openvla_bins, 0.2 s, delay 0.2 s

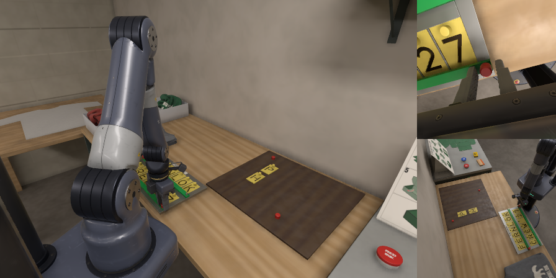R -166 238 848, 2 90 45, 64 33 -69, 30. Base. Camera 625, -1 -89 -45

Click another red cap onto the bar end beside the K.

150 114 118 128 128 128 83 128 128 128
